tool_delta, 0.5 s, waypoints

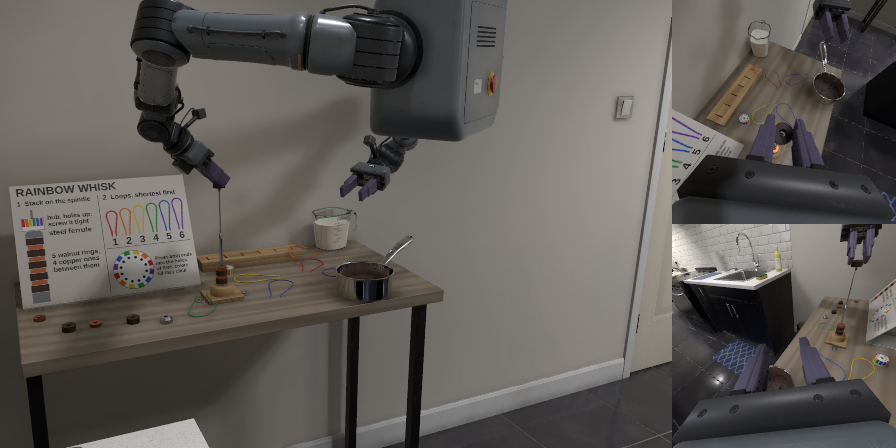R 50 371 1667, -49 29 -82, -87 -7 49, 43. L -270 316 1551, 55 68 49, 66 0 -75, 26. Base. Camera 617, 0 26 96, 100 -2 0

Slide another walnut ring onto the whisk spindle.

R500500500 L449500548500499500474 B500500500
